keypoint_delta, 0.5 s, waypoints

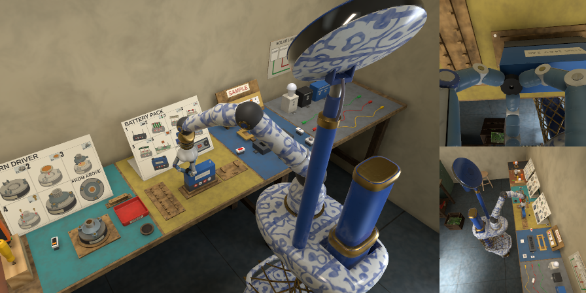R -142 1019 1102, -2 100 -1, 100 2 2, 20, tips 0 -20 132, 15 8 131, -15 9 132. Base. Camera 1138, 0 62 78, 100 0 0

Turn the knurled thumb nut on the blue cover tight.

R500502500516500499485499504t500500500i498499499m502498499 B500500500
